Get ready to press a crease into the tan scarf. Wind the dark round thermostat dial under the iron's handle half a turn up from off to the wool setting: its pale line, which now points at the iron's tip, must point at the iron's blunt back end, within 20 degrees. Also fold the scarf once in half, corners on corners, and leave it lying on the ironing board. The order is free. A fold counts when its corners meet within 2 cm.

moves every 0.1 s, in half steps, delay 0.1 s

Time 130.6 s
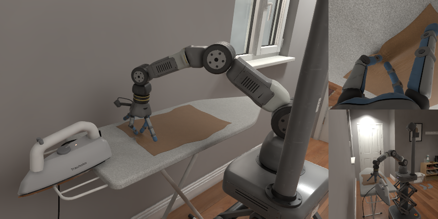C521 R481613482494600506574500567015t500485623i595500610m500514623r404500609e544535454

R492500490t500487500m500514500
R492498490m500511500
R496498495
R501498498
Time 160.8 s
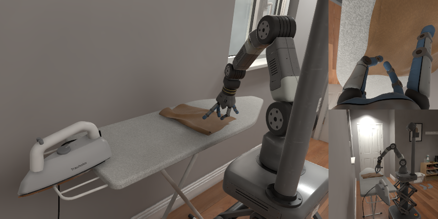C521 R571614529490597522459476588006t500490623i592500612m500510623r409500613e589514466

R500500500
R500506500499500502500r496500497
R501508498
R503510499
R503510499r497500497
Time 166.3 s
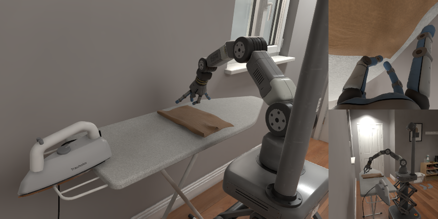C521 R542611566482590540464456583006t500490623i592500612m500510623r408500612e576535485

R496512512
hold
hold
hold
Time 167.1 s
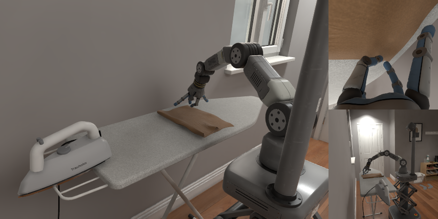C521 R541615568482590540464456582006t500490623i592500612m500510623r408500612e575537487

R503508499
R503508499
R501508498
R501508498
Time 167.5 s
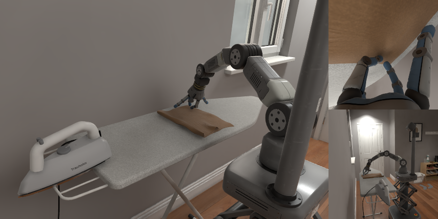C521 R541617568482590540464456582006t500491623i592500612m500510623r408500612e575538487

R501498498
hold
Rt500498501
hold
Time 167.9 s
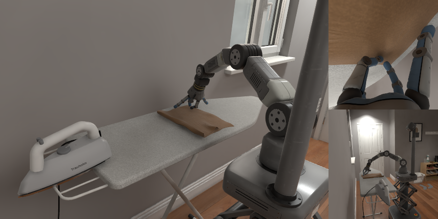C521 R541617568482590540464456582005t500491623i592500612m500510623r408500612e575538487

hold
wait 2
R497498505
R492498509
R490500510t500499500
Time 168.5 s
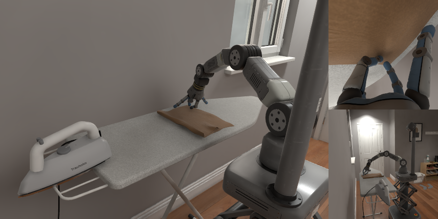C521 R540617569482590540464456582006t500491623i592500612m500510623r408500612e574540488

R489500512
R489500512
R489498512t500498501
R490498510
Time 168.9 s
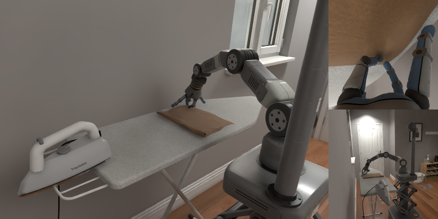C521 R537617572482590540464456582006t500490623i592500612m500510623r408500612e573544490

R492498511500500500500
R495500507
hold
hold
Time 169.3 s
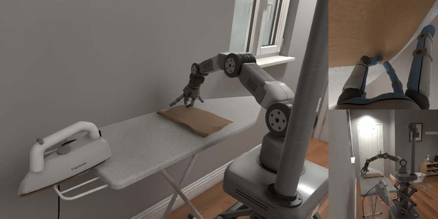C521 R536617574482590540464456582006t500490623i592500612m500510623r408500612e572547491

R503488499t500499501
R503478499
R507468493t500501500
R513460485
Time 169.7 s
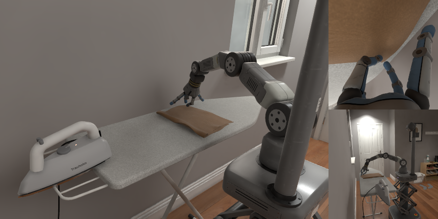C521 R536613573482590540464456582007t500489624i592500612m500510623r408500612e573544490

R524462466498502499500
R534468444496504499500
R540480428494506498500
R543492420492508497500
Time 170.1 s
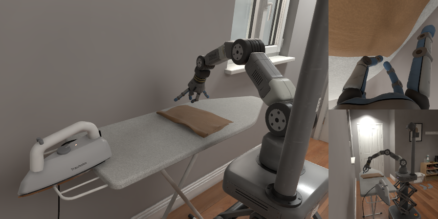C521 R543607562484591538466458584006t500490624i592500612m500510623r408500612e577530482

R543496418491508496500i502500498
R543496418491506496500
R544498419490506498500
R542498422490508498500i502500498
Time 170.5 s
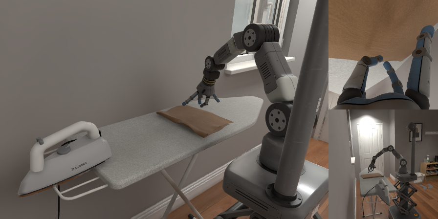C521 R552606544488594533470465588006t500490624i591500613m500510623r408500612e582518470

R535498436492506497500
R527498451494504498500
R517498473
R506498492i504500497
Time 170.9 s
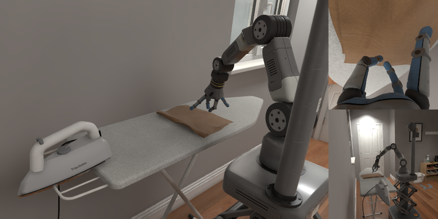C521 R558606533490595530473468591006t500490624i590500614m500510623r408500612e585513464

R501498498498500499500
hold
Ri503500497
R506498499i503500497
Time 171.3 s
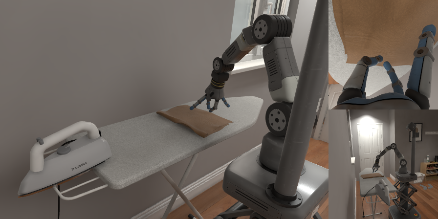C521 R558606533491595529472469591006t500490624i593500611m500510623r408500612e585513464

R525494493498498499500i503500497
R544490486497496498500i502500498
R551496482496496499500
R550508484496498499500
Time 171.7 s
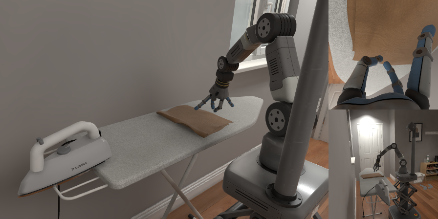C521 R565606530491596527470471591006t500490624i592500612m500510623r408500612e588511462

R540522489i502500498
R527534492i502500498
R519534494i502500498
R515526493
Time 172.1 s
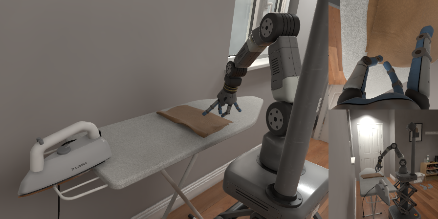C521 R572612528491596526470472591006t500490624i590500614m500510623r408500612e590512464

R511514495
R504502498i504500497
hold
hold
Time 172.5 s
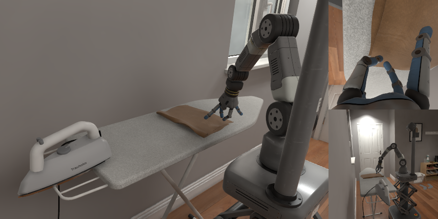C521 R573614528491596526470473591006t500490624i592500613m500510623r408500612e590513464

Ri503500497
R503502499500498500500i503500497
R503506499i503500497
R500510500i502500498
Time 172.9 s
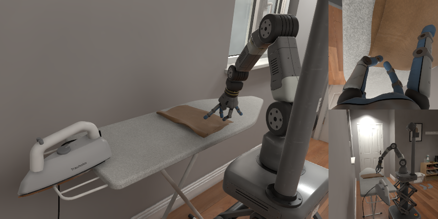C521 R573615528491596526469473591006t500490624i593500612m500510623r408500612e590513465

R500510500
R501510498
R501508498i502500498
R503508499i502500498
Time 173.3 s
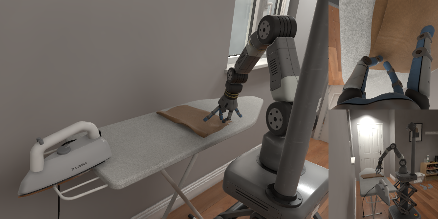C521 R573617528491596526469473591005t500491623i591500613m500510623r408500612e589514466

R503498499i502500498
hold
hold
Rt500498500i504500497
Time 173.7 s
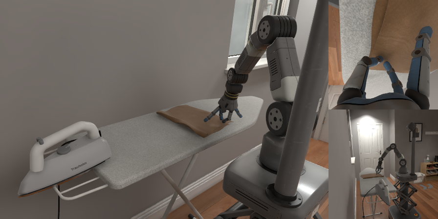C521 R573617528491596526469473591005t500491623i590500614m500510623r408500612e589514466

hold
hold
R495498494i503500497
R488498489t500499501i503500497
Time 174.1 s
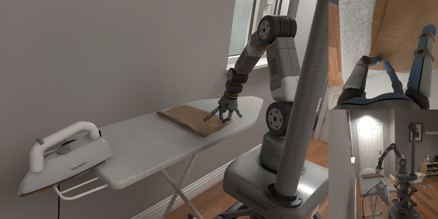C521 R573617527491596526469473591006t500490623i593500611m500510623r408500612e589514466

R486498488i503500497
R489500488t500499501i502500498
R488500486
R486498488
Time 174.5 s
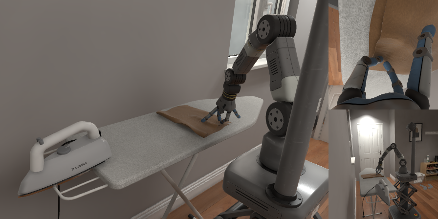C521 R569617525491596526469473591005t500491623i592500612m500510623r408500612e588513465

R486498488i502500498
R488500489t500498501i502500498
Ri502500498
R499498497
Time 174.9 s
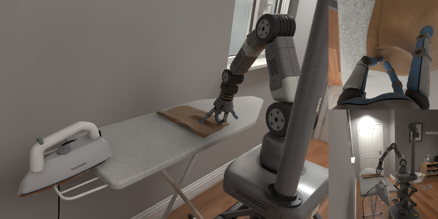C521 R567617523491596526469473591005t500491623i591500613m500510623r408500612e587513464

hold
Ri504500497
hold
hold
R500490500t500497501i503500497
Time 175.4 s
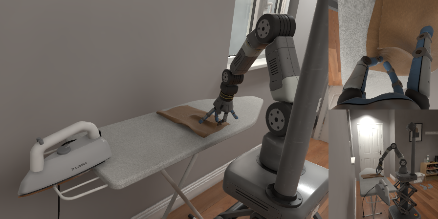C521 R567617523491596526469473591006t500491623i592500612m500510623r408500612e587513464

R500478500i503500497
R498468503t500499500i503500497
R493462507t500501499i502500498
R472462512503502499500t500502499
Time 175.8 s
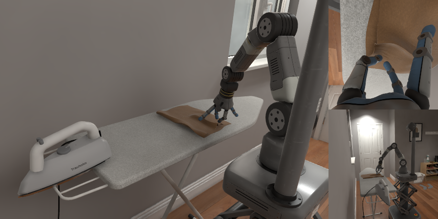C521 R566612523491596526469473591008t500488624i593500612m500510623r408500612e588511461

R453466516504504501500
R448474515505504503500t500501500i502500498r498500498
R455484512505504503500i502500498
R475492507i502500498r496500496
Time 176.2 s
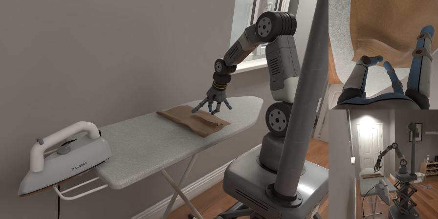C521 R556606527491595529472469591006t500490623i591500613m500510623r408500612e584511460

R493496503
hold
Ri504500497
hold
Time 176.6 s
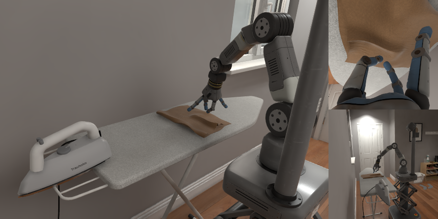C521 R554606527491595530472469591006t500490623i590500614m500510623r408500612e584512461

hold
R498496489498490499500i503500497
R492494477497480498500i503500497
R488492468495474497500i503500497
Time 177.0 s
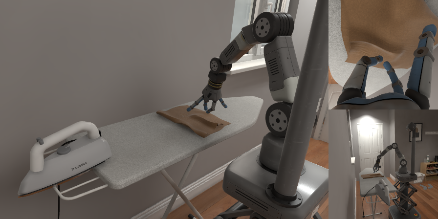C521 R553605525490595528465470589006t500490623i593500612m500510623r408500612e584511459

R486494464492470497500i502500498
R486500464492472497500
R488508465495476497500r498500498
R488522468497486498500i502500498
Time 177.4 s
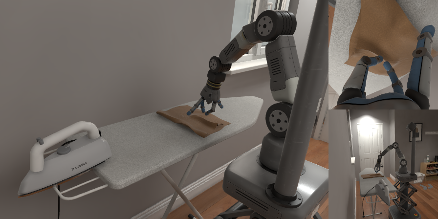C521 R550606517487597521447475581006t500490623i592500613m500510623r408500612e584510457

R491536472497494501500i502500498r496500496
R492536477i502500498
R494528484
R498516492
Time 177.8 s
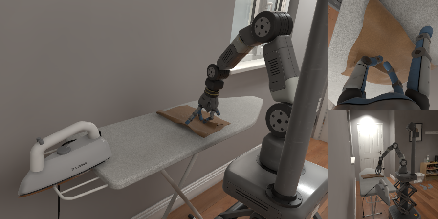C521 R547613512487597520444476580006t500490623i590500614m500510623r408500612e582511458

Ri504500497
R501498498
hold
Ri503500497
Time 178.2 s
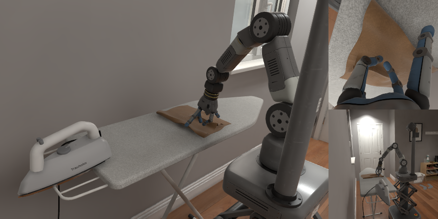C521 R547614512486597520445476580006t500490623i593500612m500510623r408500612e581511458

R503502499i503500497
R503508499502500501500i503500497
R503510499i502500498r498500498
R501510498
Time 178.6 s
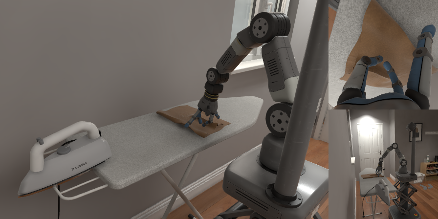C521 R547616512486597520445475580006t500490623i593500612m500510623r408500612e581512459

R501510498r496500496
R503508499i502500498
R502508501i502500498
R503498499i502500498
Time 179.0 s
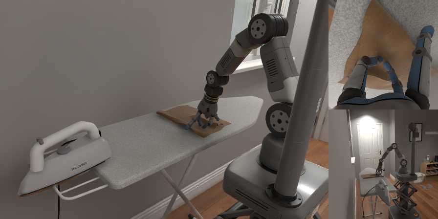C521 R547618511486597520445475580005t500492622i591500613m500510623r408500612e580513460

hold
hold
R500498500i504500497
Rt500499501
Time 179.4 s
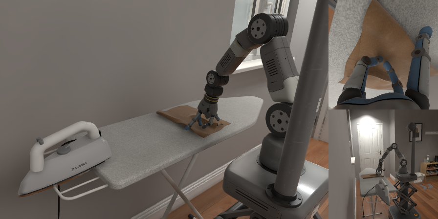C521 R547617511486597520445475580005t500491623i590500614m500510623r408500612e580512460

Rr498500498
Ri503500497
R497498498i503500497
R489500495i503500497r498500498
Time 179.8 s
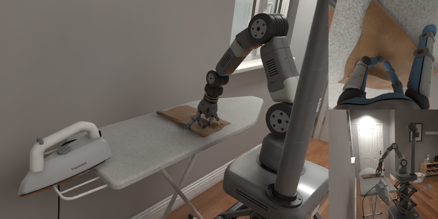C521 R547617511486597520445475580006t500491623i593500611m500510623r409500613e580512460

R486500493i502500498
R487498491
R490500493t500498500
Ri502500498r496500497
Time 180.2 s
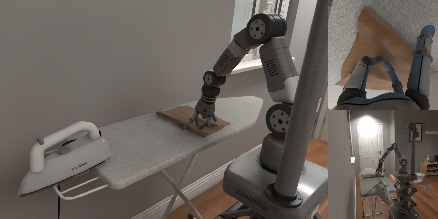C521 R544617510486597520445475580005t500491623i592500612m500510623r410500614e579513460

Rt500498501i502500498
R503498499i502500498
Rr497500497
R501490498t500498501r497500497
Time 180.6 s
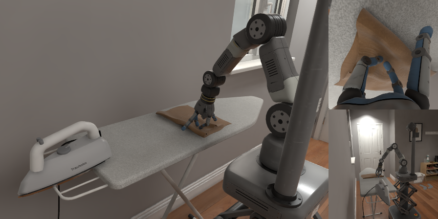C521 R544617510486597520445475580006t500491623i590500614m500510623r407500611e579513460

R501480498t500495501i504500497m500502500r497500497
R501470498t500497500r498500498
R498462496t500497499m500504500
R491450492t500496499i503500497m500506500
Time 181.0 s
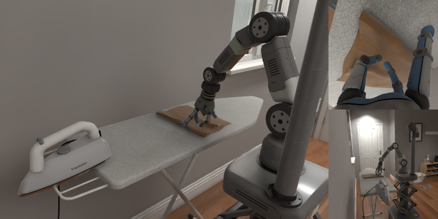C521 R543612509486597520445475580011t500487623i593500612m500511623r408500612e581511456

R486442485499498502500t500498500i503500497m500504501r496500496
R474446477499498504500t500492500i503500497m500509500
R464454468500500507500t500496500i502500498m500504500
R456462462500500510500t500490500m500511500
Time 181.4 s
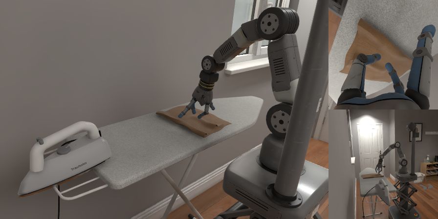C521 R537600504483596520445474579024t500481623i593500612m500518623r408500612e584508449

R453466462501498513500t500497500m500504500
R451468461501498513500t500490500i502500498m500512500
R453470460501498513500t500497500i502500498m500504500
R453470460501500513500t500488500i502500498m500512500
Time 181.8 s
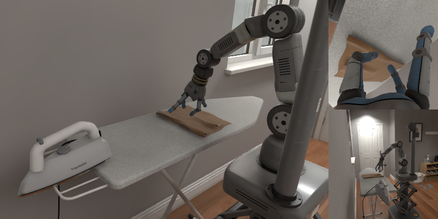C521 R528594497476595521446469578039t500474623i591500613m500526623r408500612e585507445

R451470461499500512500t500497500m500504500
R451470461499498512500t500488500m500512500
R451470461501498513500t500497500i504500497m500503500
R459472464502498511500t500489500m500511500
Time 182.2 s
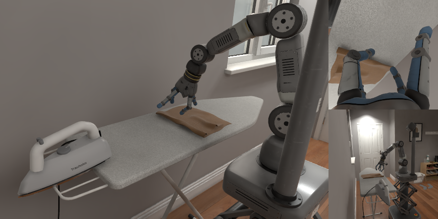C521 R515587487466592521449463578059t500463623i590500614m500536623r408500612e585506440

R466476469500498510500
R478484482i503500497
R493494493i503500497m500504500
Ri503500497
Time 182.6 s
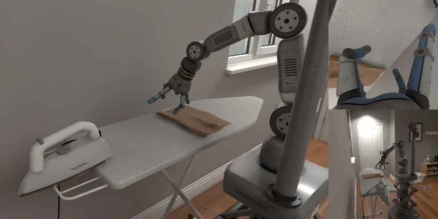C521 R509584483462590521450461577074t500456623i593500612m500543623r408500612e585506439

Ri502500498
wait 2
R503498502i502500498
R505498503i502500498
Ri502500498
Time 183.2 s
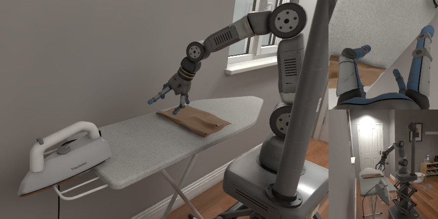C521 R509584483462590521450461577075t500456623i591500613m500544623r408500612e585506439

hold
hold
Ri504500497
hold
hold
